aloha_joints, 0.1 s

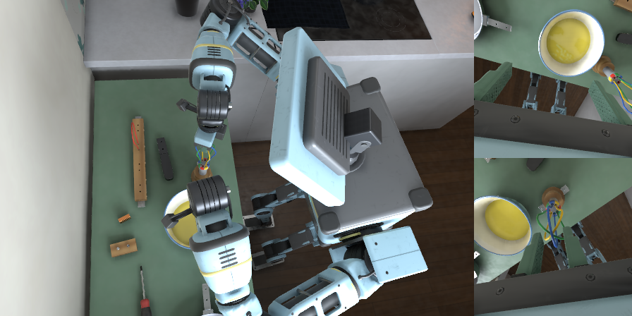R joints 135 45 -93 124 -69 92 -71, 371 -171 1103, 1 0 -100, -50 -87 -1, 29. L joints 117 19 -69 101 -80 111 -96, 428 57 1141, 0 0 -100, 0 -100 0, 110. Torso joints 450. Base. Camera 503 243 1987, -22 -36 -91, -96 22 14
[2.044, 0.340, -1.198, 1.755, -1.392, 1.945, -1.674, 1.00, 2.358, 0.791, -1.621, 2.172, -1.204, 1.602, -1.244, 0.26, 0.450, 0.000, 0.000, 0.000]

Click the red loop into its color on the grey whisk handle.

[2.044, 0.340, -1.198, 1.756, -1.392, 1.945, -1.673, 1.00, 2.377, 0.791, -1.600, 2.149, -1.174, 1.631, -1.256, 0.26, 0.450, 0.000, 0.000, 0.000]
